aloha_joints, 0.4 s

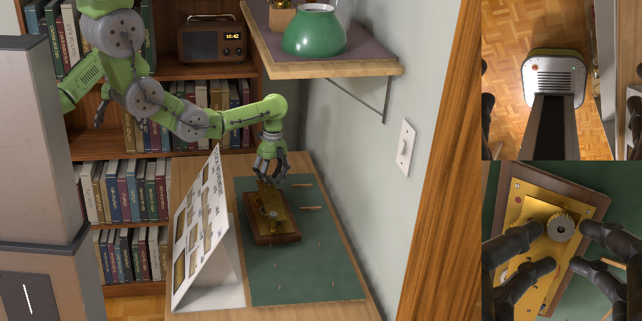R joints 47 14 23 51 146 108 152, 408 -549 109, 0 0 -100, 60 -80 0, 30, tips 19 -23 147, 18 23 147, -18 14 144, -18 -13 144. L joints -33 10 27 81 107 163 -131, 457 -44 258, 0 0 -100, 0 -100 0, 126, tips 18 74 147, 18 -74 147, -18 -74 147, -18 74 147. Torso joints 848. Base. Camera -1007 -614 983, 86 10 -50, 11 -99 0
[-0.568, 0.174, 0.467, 1.415, 1.863, 2.843, -2.281, 1.00, 0.018, 0.074, 0.147, 0.018, -0.074, 0.147, -0.018, -0.074, 0.147, -0.018, 0.074, 0.147, 0.821, 0.252, 0.410, 0.885, 2.544, 1.877, 2.655, 0.24, 0.019, -0.023, 0.147, 0.018, 0.023, 0.147, -0.018, 0.014, 0.144, -0.018, -0.013, 0.144, 0.848, 0.000, 0.000, 0.000]

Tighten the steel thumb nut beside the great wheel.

[-0.568, 0.174, 0.467, 1.415, 1.863, 2.843, -2.281, 1.00, 0.018, 0.074, 0.147, 0.018, -0.074, 0.147, -0.018, -0.074, 0.147, -0.018, 0.074, 0.147, 0.822, 0.254, 0.413, 0.877, 2.553, 1.863, 2.538, 0.24, 0.019, -0.023, 0.147, 0.018, 0.023, 0.147, -0.018, 0.022, 0.147, -0.018, -0.022, 0.146, 0.848, 0.000, 0.000, 0.000]
